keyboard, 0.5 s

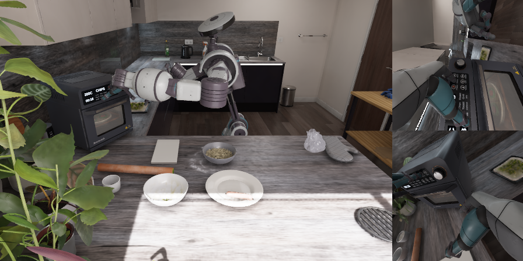R -263 491 1433, -21 60 -77, -80 34 49, 72, tips 22 -5 153, 22 121 154, 9 54 93. L -483 395 1322, -76 57 31, -17 28 -94, 72, tips 22 5 154, 22 -121 155, 9 -55 93. Base. Camera 737, 0 43 90, 100 0 0

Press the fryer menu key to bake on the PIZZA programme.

R> x1 L> d1 f1
